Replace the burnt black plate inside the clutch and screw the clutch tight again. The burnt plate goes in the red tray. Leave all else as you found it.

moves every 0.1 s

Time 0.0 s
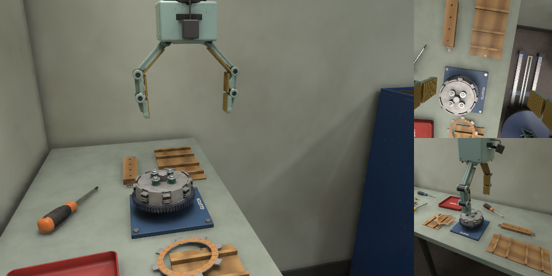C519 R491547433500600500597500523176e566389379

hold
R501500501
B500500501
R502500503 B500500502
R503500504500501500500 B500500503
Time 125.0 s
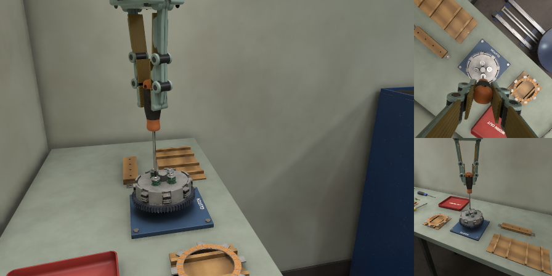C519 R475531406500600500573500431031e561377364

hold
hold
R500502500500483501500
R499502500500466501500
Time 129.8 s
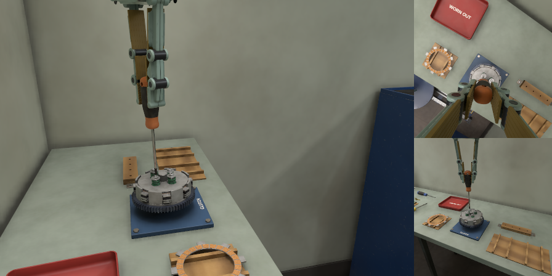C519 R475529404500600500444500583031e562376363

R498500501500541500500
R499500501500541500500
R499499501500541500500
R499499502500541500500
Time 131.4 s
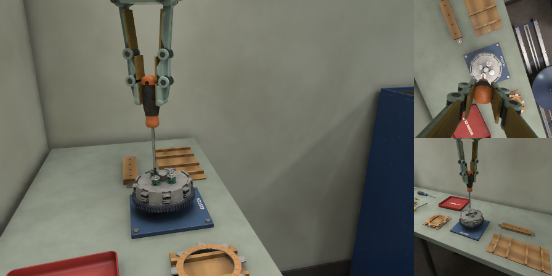C519 R475529406500600500595500467031e562377364

R502500500500541500500
R502501500500534500500
R501503500500520500500
R500505500500508500500
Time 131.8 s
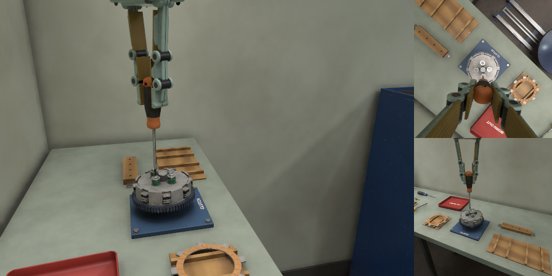C519 R476530406500600500573500432031e562377364

R500505500
R500503499
hold
R500502500500500500500
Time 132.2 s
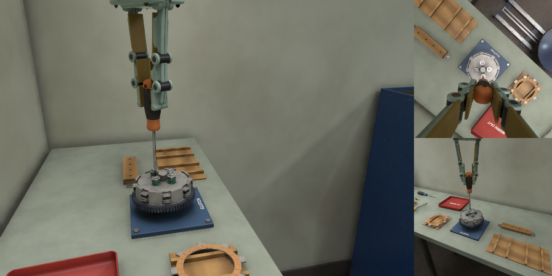C519 R475531406500600501573500431031e561377364

hold
hold
R499502500500483500500
R499502499500466500500
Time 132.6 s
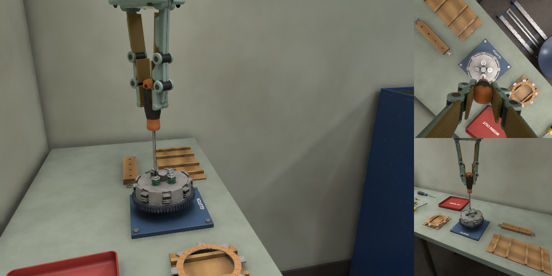C519 R475531407500600500583500445031e561377365

R498502499500460500500
R499502499500460500500
R499502499500459500500
R499502499499459500500
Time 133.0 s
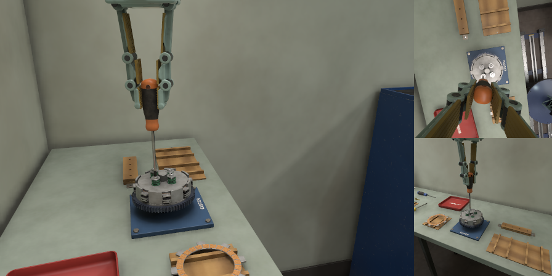C519 R475531406500600501600500501031e561377364

R499502499499458500500
R499502499499459500500
R500502499500459500500
R500502498500459500500
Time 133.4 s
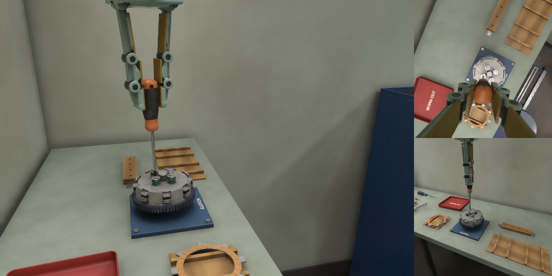C519 R474531406500600501581500559031e561377364

R499502498499459500500
R500502498499459500500
R500502499499459500500
R501502498500459500500
